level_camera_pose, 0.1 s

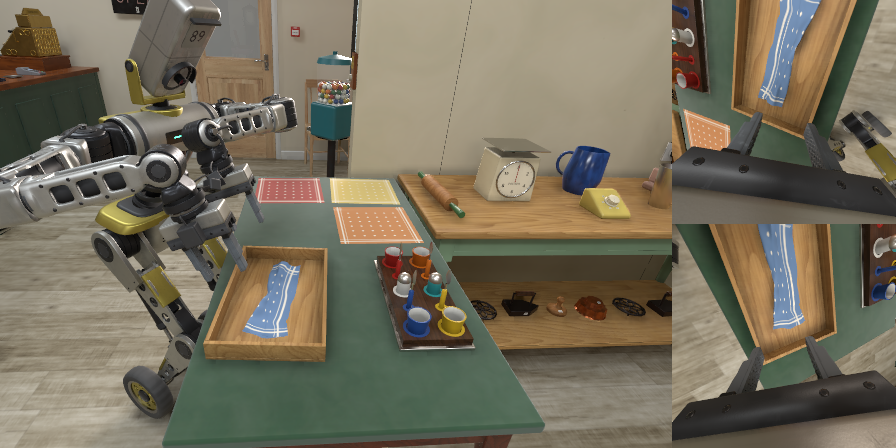R -187 393 557, 37 93 0, 93 -37 0, 59. L -189 392 747, 37 93 0, -93 37 0, 59. Base. Camera 543, 2 46 89, 100 -4 0
R453598389537593500593463500059 L453598437537593500407537500059 B500500500

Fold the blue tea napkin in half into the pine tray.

R456601390531595501595469500059 L457601437530595500405530499053
